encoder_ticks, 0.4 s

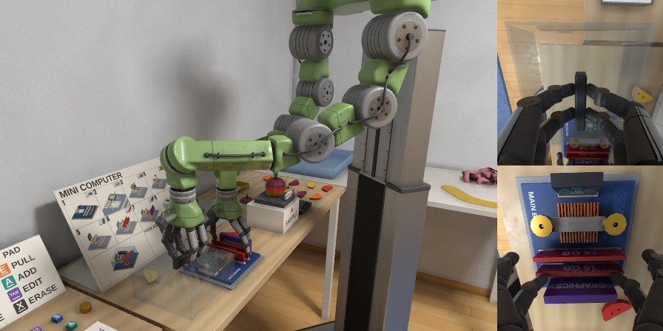R joints -26 -13 47 51 148 102 -138, 430 -31 67, 0 0 -100, 66 -75 0, 126, tips 18 -84 140, 18 85 140, -18 54 146, -18 -54 146. L joints -5 17 33 42 143 113 -80, 589 150 148, 0 0 -100, 66 -75 0, 8, tips 18 12 146, 18 -12 146, -18 -11 146, -18 13 146. Torso joints 839. Base. Camera 728 961 616, -33 -90 -28, -94 34 1
1756,1895,2587,2629,3731,3214,482,126,18,-84,140,18,85,140,-18,54,146,-18,-54,146,1988,2242,2426,2526,3680,3329,1134,8,18,12,146,18,-12,146,-18,-11,146,-18,13,146,839,0,0,2048

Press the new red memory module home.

1758,1919,2548,2617,3762,3157,504,126,19,-84,141,18,84,140,-18,55,147,-18,-55,147,1989,2250,2421,2520,3681,3326,1135,0,18,-5,138,18,12,134,-18,13,134,-18,-6,138,838,0,0,2048
